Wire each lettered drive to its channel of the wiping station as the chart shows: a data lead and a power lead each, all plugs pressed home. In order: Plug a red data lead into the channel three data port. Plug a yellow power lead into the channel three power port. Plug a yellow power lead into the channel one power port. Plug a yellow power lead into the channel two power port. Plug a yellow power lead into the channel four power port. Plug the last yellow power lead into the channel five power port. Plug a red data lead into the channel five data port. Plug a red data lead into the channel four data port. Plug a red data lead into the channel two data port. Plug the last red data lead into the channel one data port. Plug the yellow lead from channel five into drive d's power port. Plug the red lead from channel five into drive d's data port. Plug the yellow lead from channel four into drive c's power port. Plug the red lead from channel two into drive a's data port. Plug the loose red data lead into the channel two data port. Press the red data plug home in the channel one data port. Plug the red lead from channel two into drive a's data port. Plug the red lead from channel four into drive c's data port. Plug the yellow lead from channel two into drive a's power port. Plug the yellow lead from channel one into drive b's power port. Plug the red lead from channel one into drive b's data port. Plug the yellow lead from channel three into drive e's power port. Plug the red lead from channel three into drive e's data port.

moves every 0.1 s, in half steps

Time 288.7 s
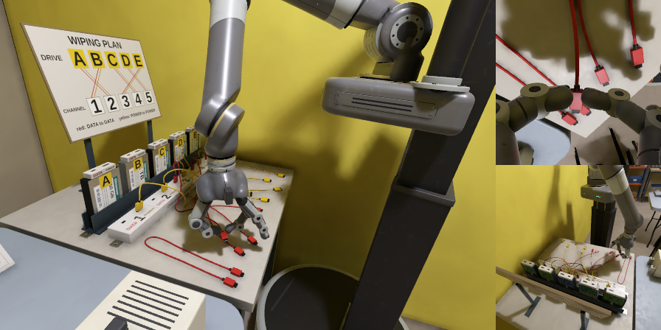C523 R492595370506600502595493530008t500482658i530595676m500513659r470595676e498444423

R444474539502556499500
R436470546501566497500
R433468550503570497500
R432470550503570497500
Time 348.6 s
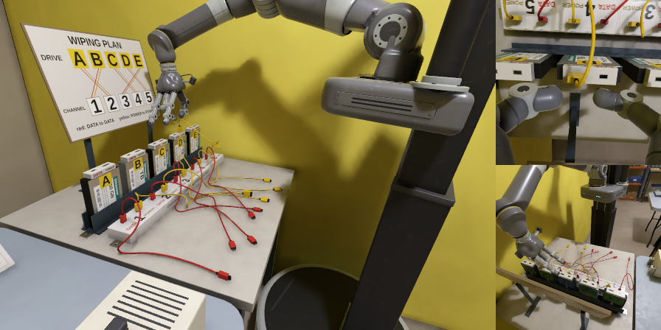C523 R435554490516599498472503404030t500472657i530624657m500525660r470624658e513449471

R552468463499476503500t500505500m500496500e545426517
R568502448499464503500t500503500i500500501m500497499r500500501e550434519
R574528437499456503500t500501500i500501500m500499500r500501500
R577540427497452503500t500502499i500499501m500496498r500499501
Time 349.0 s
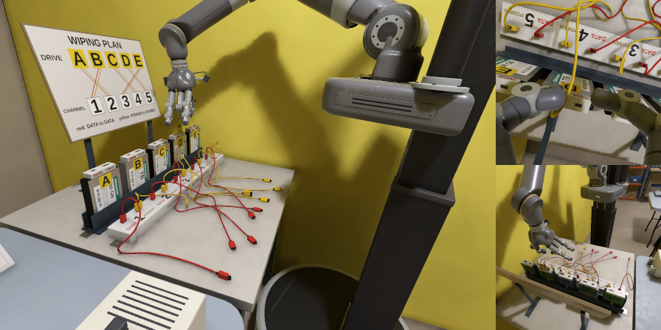C523 R447552481514599501493502400025t500475657i530624657m500523659r470625657e523433474

R582542425496448501500t500508497i500495504m500487494r500496503
R587542425494446502500t500499501i500500499m500500501r500500499
R586542424494446502500t500504499i500502498m500494499r500497502
R584542422494446502500t500499502i500509492m500506504r500503498e516482502
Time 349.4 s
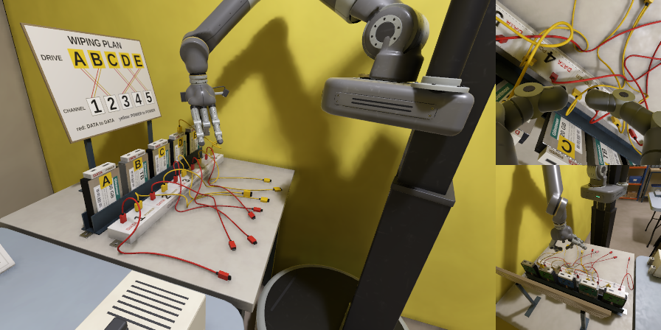C523 R465562465511599504534500406016t500477657i530618663m500517658r470622659e530425474

R580544424494446502500m500504502e509490501
R579548422494444502500i500505496e497496493
R576548421494440502500i500502498e486502486
R571550419494436500500
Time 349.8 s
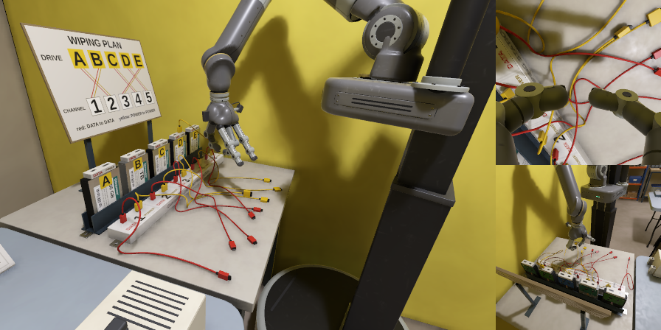C523 R485574445506600504575498434020t500477658i530624657m500521660r470625657e529424472

R569552417493434498500
R567554418493434498500
R564556415493432498500e447534463
R562554418495434498500e445540457
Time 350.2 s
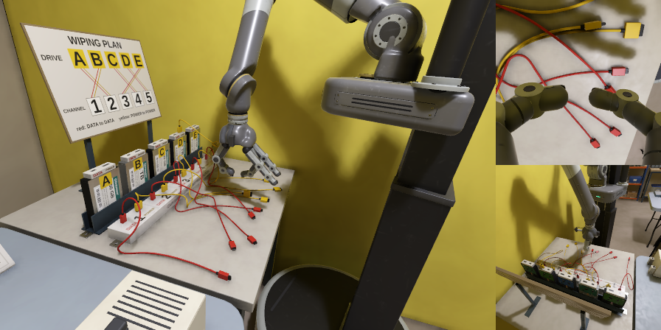C523 R498584429505600503597496474021t500477658i530625657m500521660r470624657e519429465

R560552423495436498500e445544453
R547538439495450498500
R530524461497470499500
R514512480497486499500
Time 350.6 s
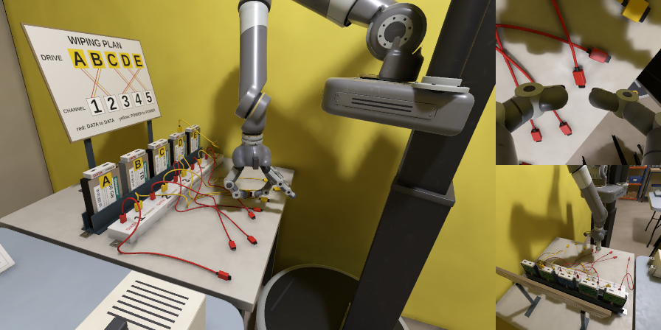C523 R510595412506600502598494519021t500477658i530625657m500521660r470624657e509437456

hold
R500500500500500500500
hold
hold
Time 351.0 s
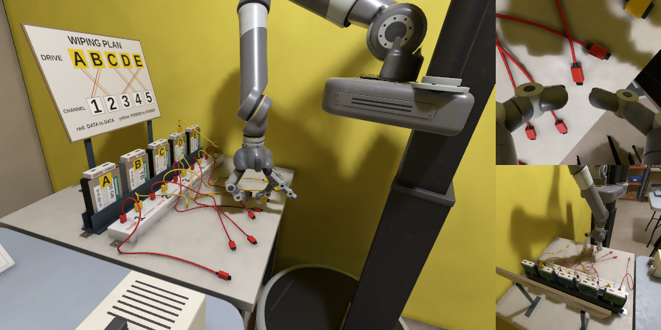C523 R511595411506600501597494521021t500477658i530625657m500521660r470624657e508438455

R501508502500498500500
R501518502500494500500
R499534503500490500500
R500546504500488500500
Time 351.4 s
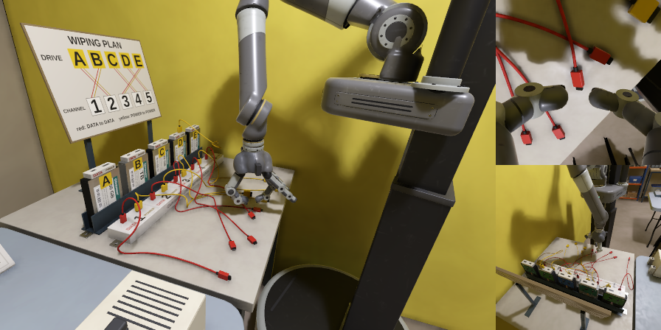C523 R511600412506600502596494526021t500477658i530625657m500521660r470624657e506442455

R501548504500486500500
R501544504500488500500
R501530502
R500516500501498502500
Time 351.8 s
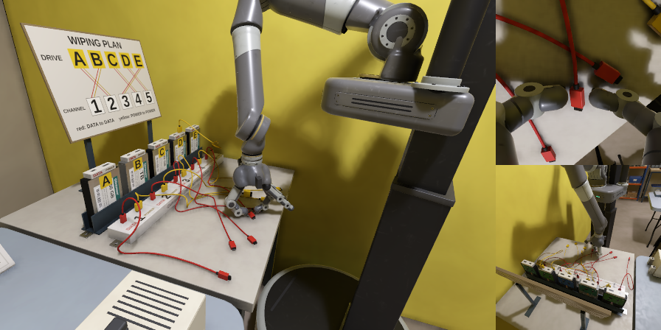C523 R511609413506600502594493533021t500477658i530625657m500521660r470624657e503451453

R500506500
hold
hold
Rt500506500m500495500
hold
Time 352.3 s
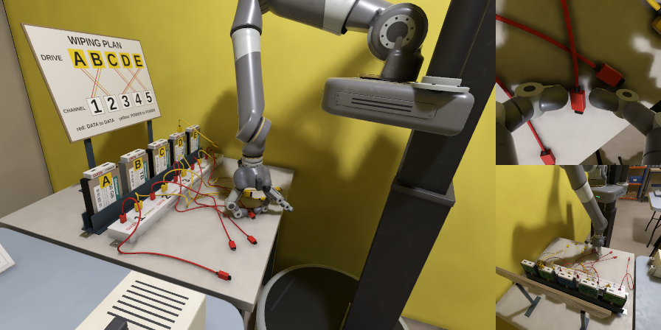C523 R511610413506600502594494534020t500477658i530625657m500521660r470624657e502452453

Rm500495500
Rt500504500m500495500
Rt500498500m500499500
Rt500502498i500497503m500493496r500498501
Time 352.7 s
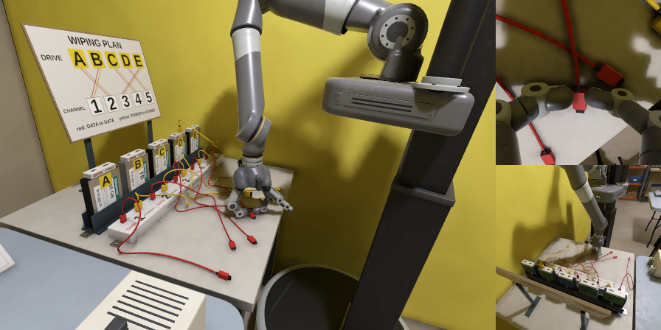C523 R511610413506600502594494534010t500483658i530625657m500516661r470624657e502452453

Rt500506495i500493506m500486492r500495504
Rt500509494i500493506m500484491r500492507
R500494500501500497500t500507496i500492506m500488493r500494505
R498484501502500493500t500509496i500492506m500486493r500496503
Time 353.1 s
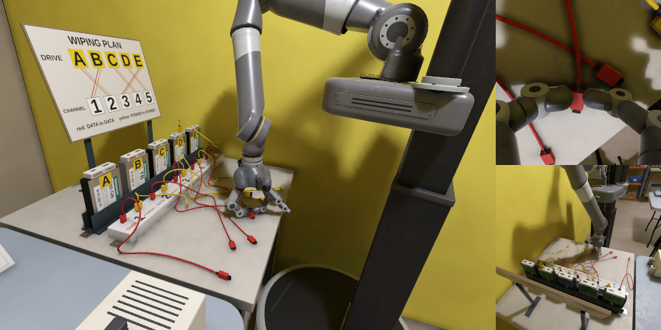C523 R511610413506600502594494534008t500483657i530619662m500514659r470615665e502451453

R496468501503500490500i500492506m500485492r500497502e507468491
R496450501505500485500t500510495i500492505m500484492r500497502e516464509
R498446501506500483500t500511494i500493505m500483491r500497502e516464507
R497458499505500485500t500512493i500494504m500483490r500495503e509470495
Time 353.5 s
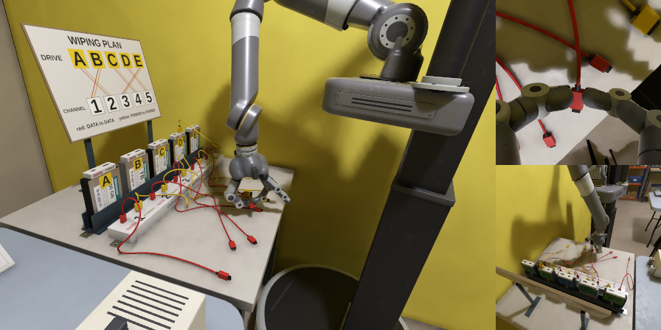C523 R511600413516599506593483533008t500483658i530608670m500514660r470611668e505443452

R499474498503500490500i500494503m500482489r500495503e505480490
R499488498i500497501r500495503
Ri500497501r500495503
R501500502i500495502r500495503
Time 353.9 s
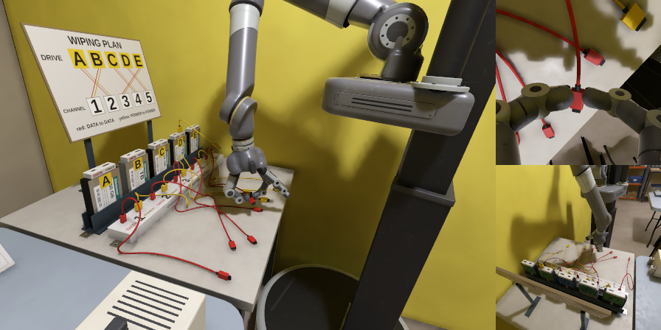C523 R510596413520598507592479533008t500483658i530602673m500514660r470605672e506440451

Ri500494503r500496502
Ri500494503r500497501
hold
R490492508500508500500r500497501
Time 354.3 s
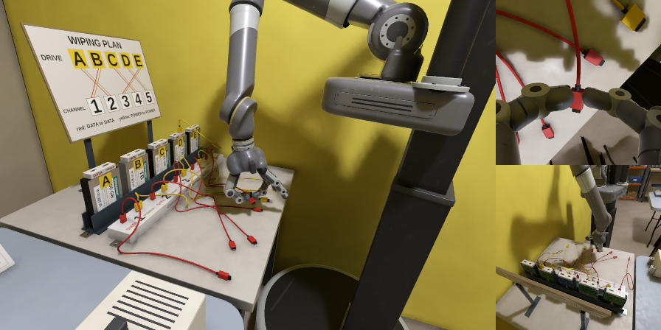C523 R511596413520598507592479533008t500483658i530596676m500514660r470600674e506440451

R477484518500518500500r500495502
R455470535501534502500
R434458551501548502500
R421450563503558501500
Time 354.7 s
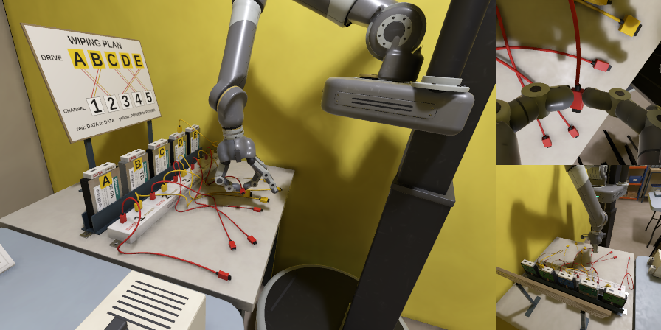C523 R501590420520598503598480509008t500483658i530595676m500514660r470596676e512436460

R418448564503562501500
R416446565503562501500
R415444568503562501500
R415444568503562501500
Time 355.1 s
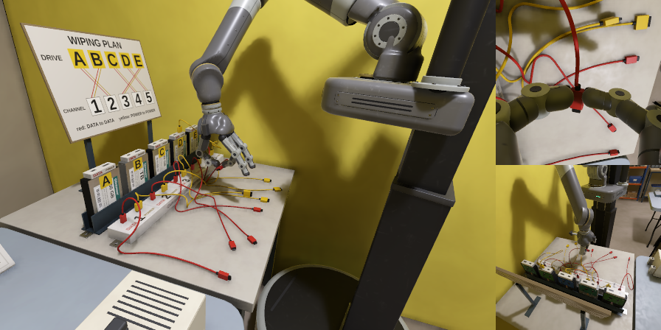C523 R482577434519598495590481462008t500483658i530595676m500514660r470595676e521432469

R415446568503562503500
R416446565503562501500e518498519
R416446565503564501500e510502515
R416446565503562501500
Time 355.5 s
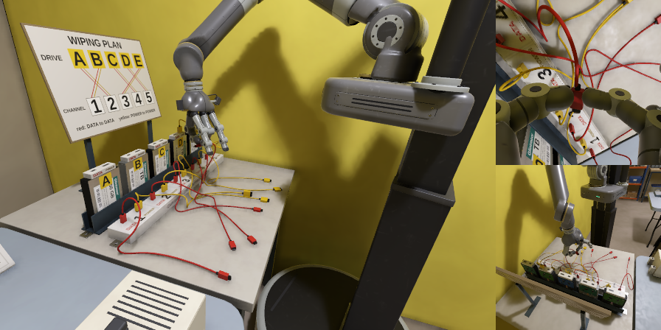C523 R463565449514598489562482423008t500483658i530595676m500514660r470595676e525431473

R416446565504562500500
R416446565504562499500
R416446565504562499500
R418448564504562499500
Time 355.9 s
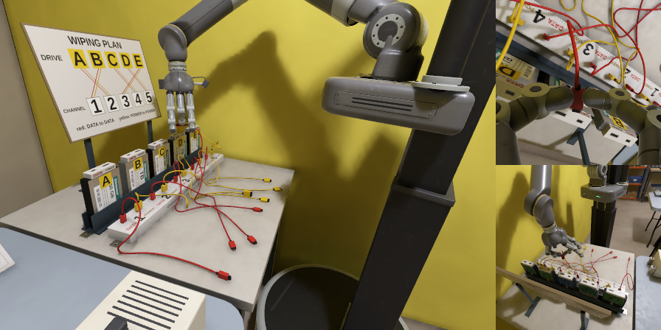C523 R444553464509599486518484403008t500483658i530595676m500514660r470595676e522433472

R422450558504558499500
R448478537502542493500
R481514507499522486500
R511546479498506479500
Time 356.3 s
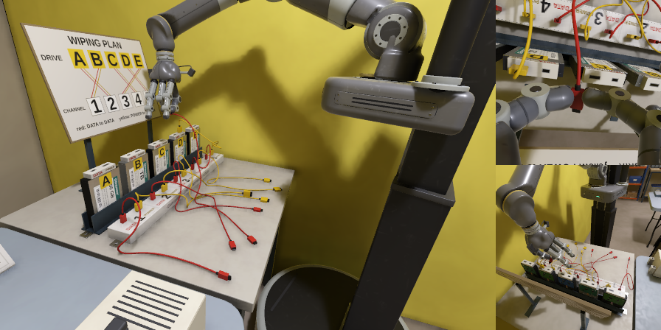C523 R433548472511598483484485402008t500483658i530595676m500514660r470595676e515441469

R530566462497494475500
R536574460495490476500
R532574466496490480500
R516562481498494488500
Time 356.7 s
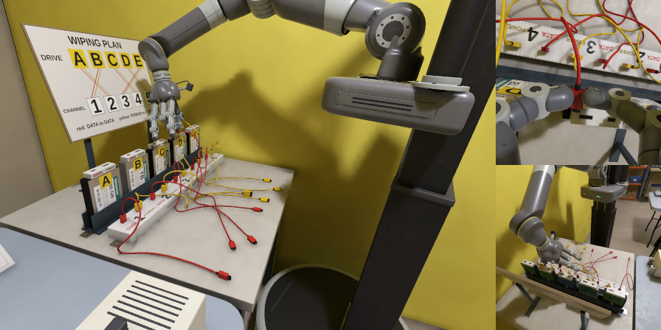C523 R439561464527595481486484402008t500483658i530595676m500514660r470595676e507453464

R499544496
R486518503501502504500
R483496505503506507500
R483484505506508510500
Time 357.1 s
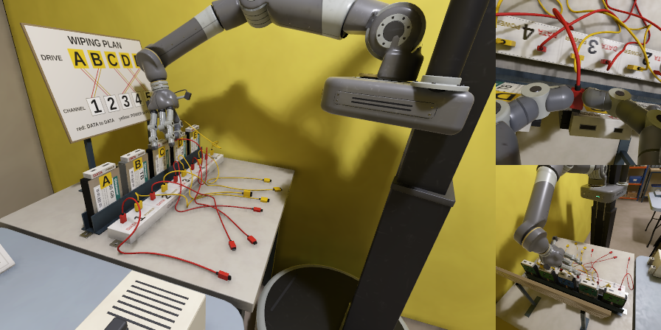C523 R438568463528594481485485402008t500483658i530595676m500514660r470595676e505458463

R483482507507510512500
R480482508506510515500
R479484506506510515500
R483486505507510512500
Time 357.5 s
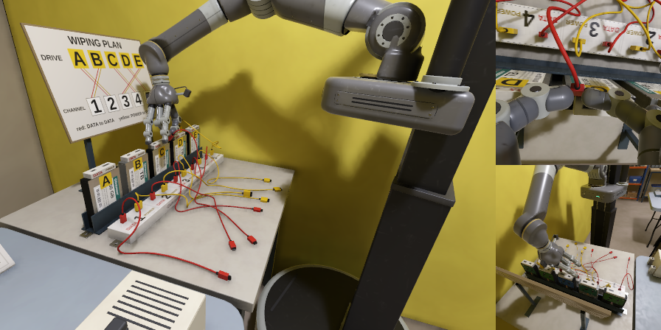C523 R434565465518597484480488403007t500483658i530595676m500513660r470595676e508451465

R484484504507508512500
R490478508504506509500
R496470512503504503500e511482506
R500470528504504500500
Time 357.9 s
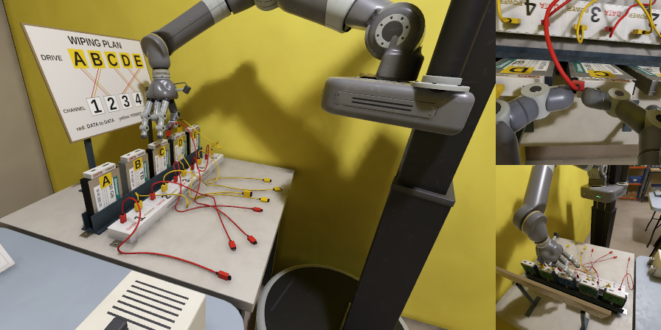C523 R432561466511599487475490404007t500483658i530595676m500513660r470595676e511446466

R502476544509506501500
R507492555511504500500
R509506557510502498500
R507510545507500497500
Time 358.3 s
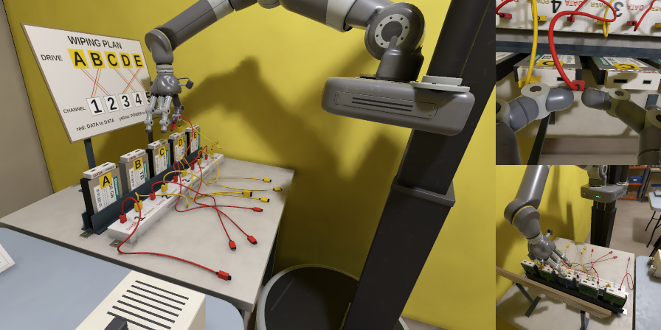C523 R433558478510599494472497404007t500483658i530595676m500513660r470595676e512445467

R505506528506500498500t500513492m500481489r500499500
R503504514
R502502506
hold
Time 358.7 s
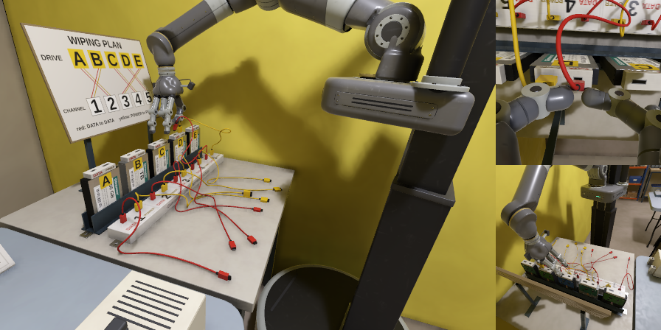C523 R433559482511599496472500404007t500483658i530595676m500513660r470594676e512446467

hold
hold
hold
hold
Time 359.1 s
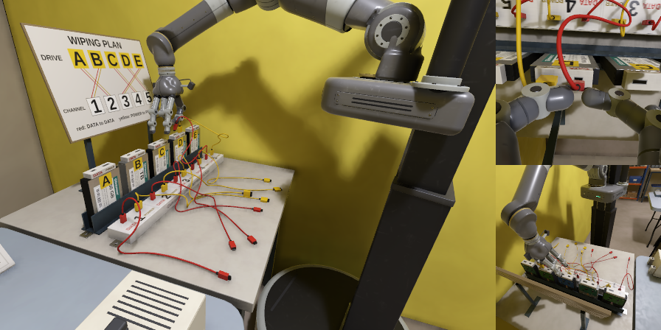C523 R433559482511599496472500404007t500483658i530595676m500513660r470594676e512446467

hold
hold
R496506500504500483500
R493512498508500471500
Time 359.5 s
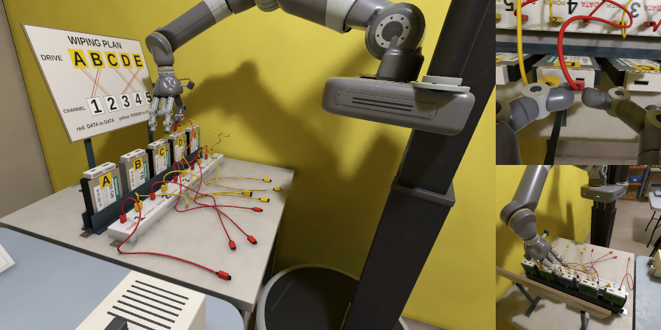C523 R433559482516599498472502404007t500483658i530595676m500513660r470594676e509449465

R491514493507500478500
R496510495
R503504501
hold
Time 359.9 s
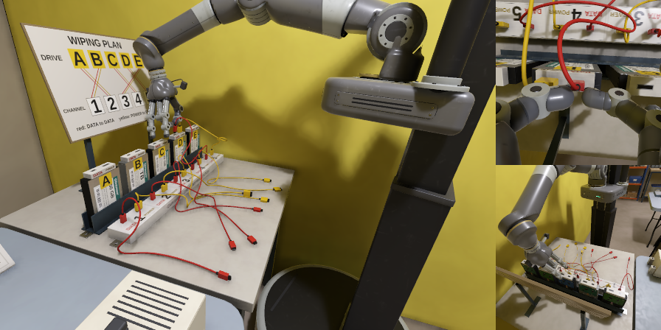C523 R433561482525597501472508404007t500483658i530595676m500513660r470594676e504457460

hold
hold
hold
hold
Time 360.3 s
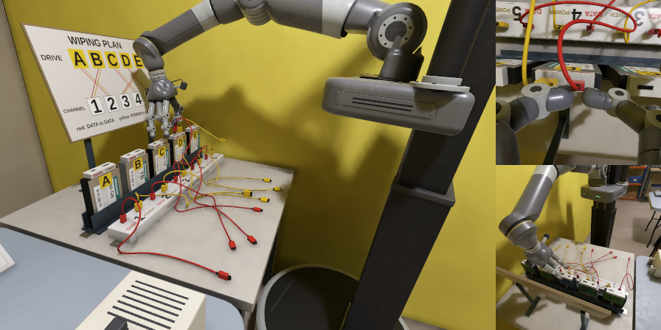C523 R432561482526597501472508404007t500483658i530595676m500513660r470594676e504457460

hold
hold
R500502500
R500506500
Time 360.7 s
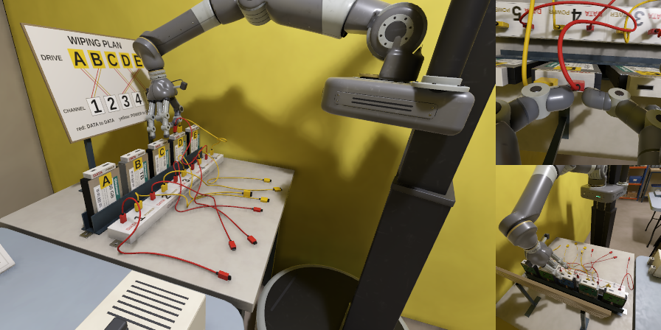C523 R432561482526597501472508404007t500483658i530595676m500513660r470594676e504457460

R500506500
R498506501
R498506501
R498508501
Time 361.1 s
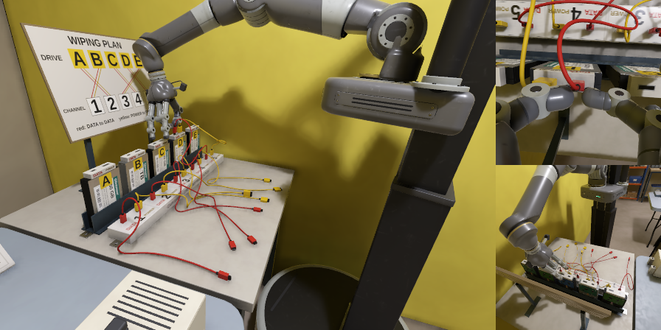C523 R432563482526597501472508404007t500483658i530595676m500513660r470594676e503459459

R498508501
R501510502
R501514502
R501516502
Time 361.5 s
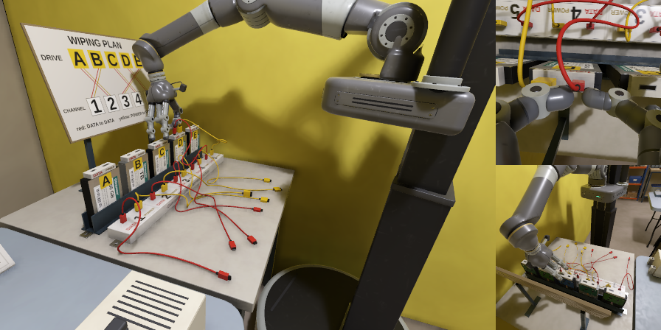C523 R432563482525597501472508404007t500483658i530595676m500514660r470594676e503460459

R500520500
R502522499
hold
R504518500
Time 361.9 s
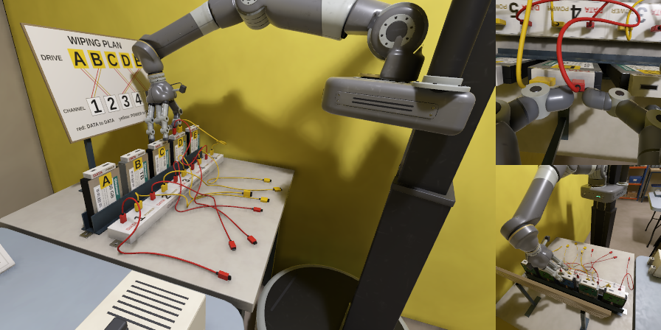C523 R432564482525597501472509404007t500483658i530595676m500514660r470594676e503460459

hold
hold
R503520501t500518490m500473483r500501500
R503522503t500519488m500472481
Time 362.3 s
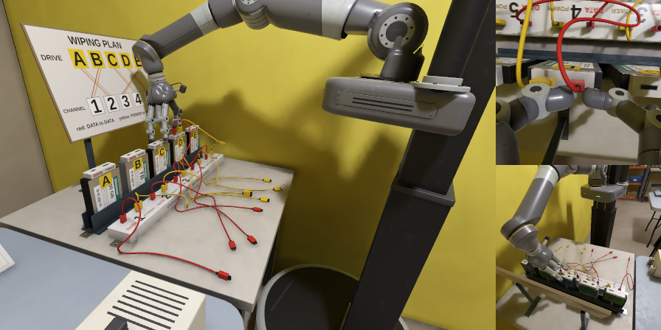C523 R432564482525597501472509404007t500483658i530595676m500514660r470595676e503461459

Rm500471480
Rr500499500
hold
hold
R501508502
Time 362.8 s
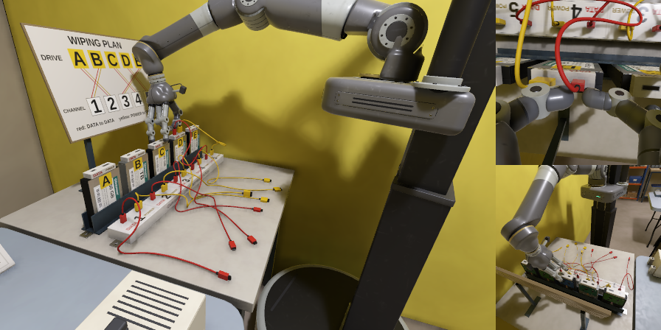C523 R432565482525597501472509404007t500483658i530595676m500514660r470594676e503461459

R501502502m500472481
R501500502t500514491i500507496m500478487r500508497
Rt500505496i500517491m500492495r500519490
Rt500498499i500522486m500503499r500523486
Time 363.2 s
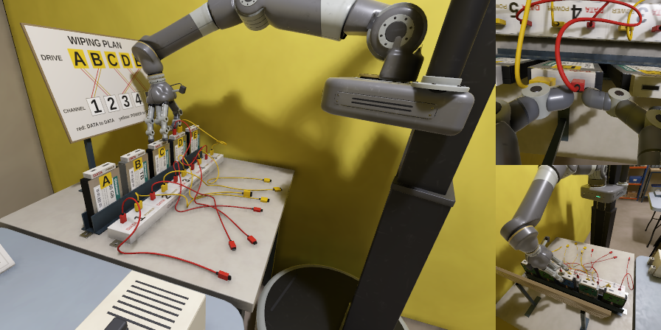C523 R431565482526597501472509404007t500483659i530602673m500513660r470603672e503461459

Rt500497499i500520486m500505500r500522485
Rt500496499i500514489m500505500
Rm500503501
Rt500496501i500504497
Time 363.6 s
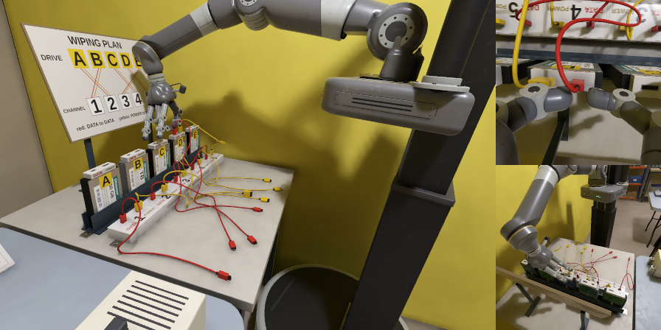C523 R431565482526597501472508404013t500482657i530623658m500518660r470624658e503461459

hold
Rt500496502
hold
hold
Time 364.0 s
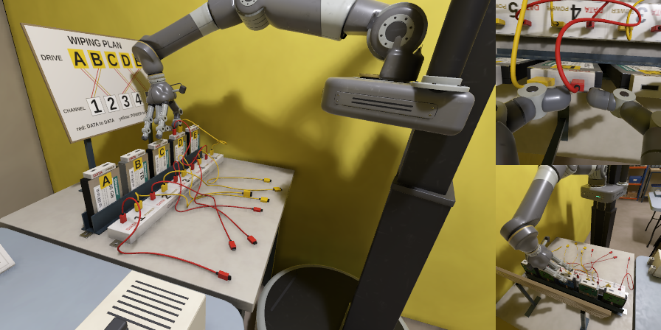C523 R431565482526597501472508404015t500480657i530625657m500518660r470624657e503461459

hold
hold
Rt500498502
R501492502
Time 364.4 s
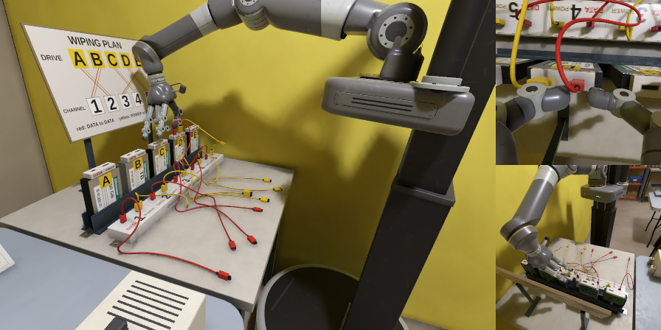C523 R431565482526597501472508404016t500479658i530625657m500518660r470624657e503461459

R501476502
R503456503t500494501m500503500
R508436499t500495500
R520434496498508501500t500494499m500507500
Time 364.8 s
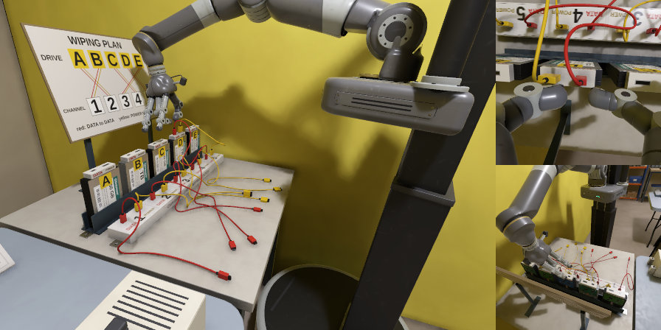C523 R432558482525597501472508404020t500476659i530625657m500520660r470624657e505454459

R539446496499524503500t500497499
R557468497499542503500
R570488498500558504500
R577502498500568506500
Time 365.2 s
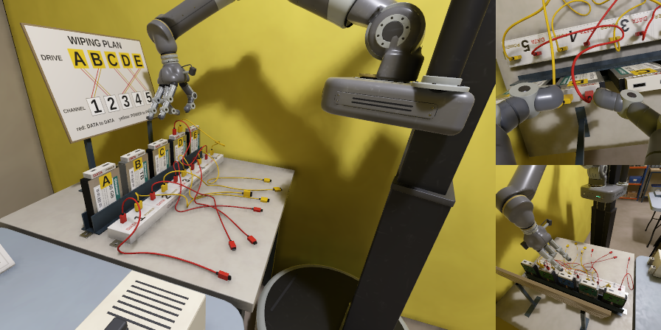C523 R442548481522597495450507414030t500473658i530625657m500525660r470624657e515436465

R578506497500572506500e567434534
R578506497500570506500
R577506498502570506500
R576506496502570506500
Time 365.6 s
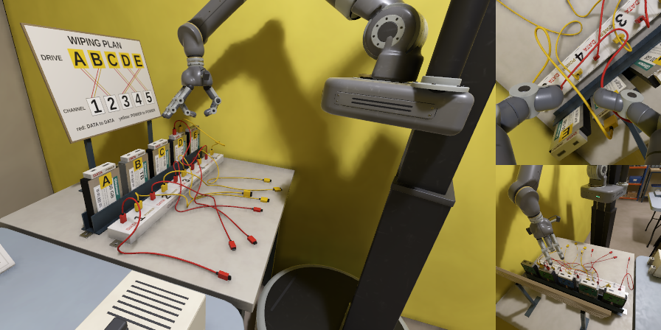C523 R461550480510599487409504459030t500473658i530625657m500526660r470624657e529421470

R578508495502570506500
R578514497503570503500
R578524497505570502500
R576536496505570502500
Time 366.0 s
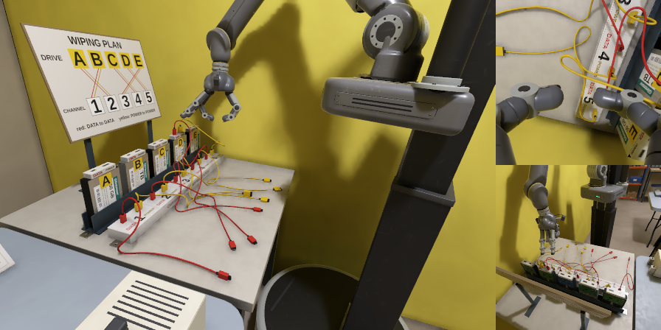C523 R478553479499599487401501513030t500473658i530625657m500526660r470624657e539410467

R578546495507570502500
R578556495506570500500
R575564494506570500500
R575570494507570497500
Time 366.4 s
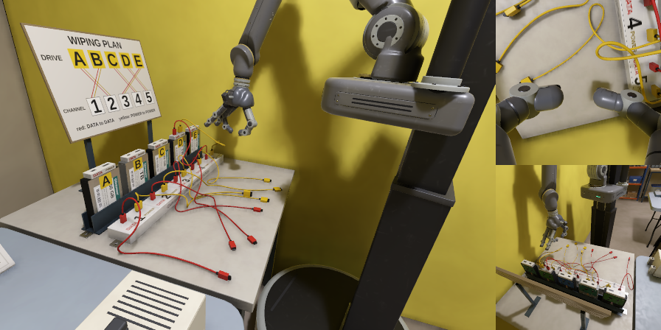C523 R495566479493600494423499563030t500473658i530625657m500526660r470624657e539408464

R575572494507570497500
R573572495507570497500
R575572494507568495500
R573572495505568496500
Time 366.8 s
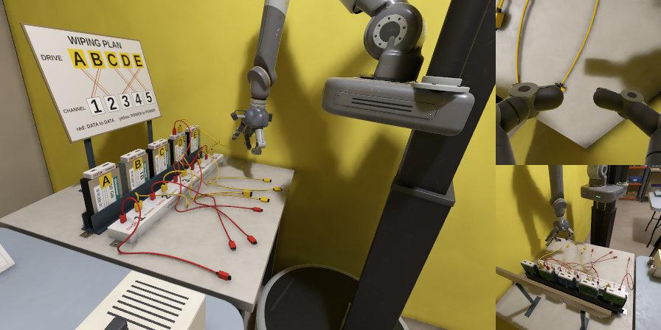C523 R510580478495600501461497592030t500473658i530625657m500526660r470624657e530416465

R569568497505566496500
R559556496504554494500
R540538497503536497500
R523522498502520499500
